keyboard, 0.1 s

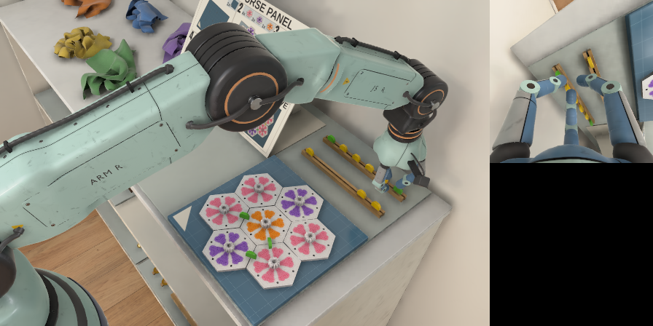R 297 702 604, 9 99 7, -94 6 34, 19, tips 0 -17 147, 15 9 147, -15 8 146. Base. Camera 776, 0 73 68, 100 1 0

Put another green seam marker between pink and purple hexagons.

> d7 f6 w4
